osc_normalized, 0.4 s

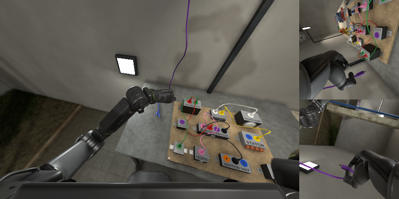R 482 -98 621, 84 27 -47, -28 96 4, 1, tips 15 30 90, 15 49 92, 5 38 52, -9 36 47, -18 36 42. L 483 -95 237, 82 -30 -49, 34 94 0, 8, tips 15 -25 90, 15 -54 91, 5 -37 63, -8 -34 56, -18 -33 50. Base. Head 0 50. Camera 131 -2 621, 64 0 -77, 0 -100 0

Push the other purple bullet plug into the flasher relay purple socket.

[0.001, 0.000, 0.000, 0.000, 0.000, 0.000, 1.00, 0.000, 0.000, 0.000, 0.000, 0.000, 0.000, 0.000, 0.000, 0.000, 0.000, 0.000, 0.000, 0.000, 0.000, 0.000, 0.029, -0.013, -0.003, 0.000, 0.000, 0.000, 0.79, 0.000, 0.000, 0.000, 0.000, 0.000, 0.000, 0.000, 0.000, 0.000, 0.000, 0.000, 0.000, 0.000, 0.000, 0.000, 0.000, 0.000, 0.000, 0.000, 0.000]
